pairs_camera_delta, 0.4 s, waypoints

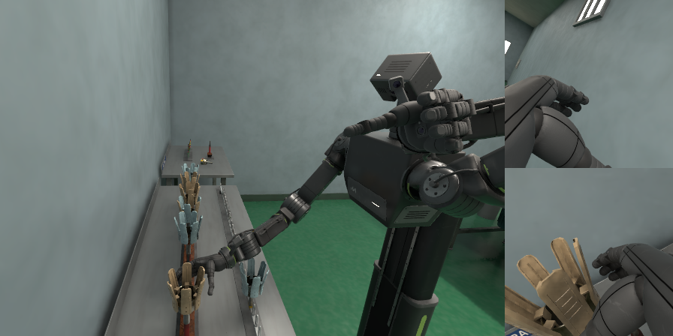R -164 319 713, -32 58 -75, -95 -16 28, 81, tips 13 -17 100, 18 95 101, 3 96 102, -11 96 99, -23 93 81. L 133 -48 267, -93 19 -31, -30 10 95, 81, tips 13 10 103, 18 -89 104, 3 -90 105, -11 -90 102, -24 -88 86. Base. Camera 757, 7 -95 -31

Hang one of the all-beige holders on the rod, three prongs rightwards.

R: position x=-5 y=+13 z=-13 rotation rx=+0.1 ry=+0.3 rz=-0.1 thumb thumb_x=+0 thumb_y=+0 thumb_z=+0 index index_x=+0 index_y=+0 index_z=+0 middle middle_x=+0 middle_y=+0 middle_z=-1 ring ring_x=+0 ring_y=-1 ring_z=+1 little little_x=+0 little_y=+0 little_z=+0 | L: position x=+0 y=+0 z=+0 rotation rx=-0.1 ry=+0.0 rz=+0.1 | base forward=+0 left=+0 turn_left=+0.0
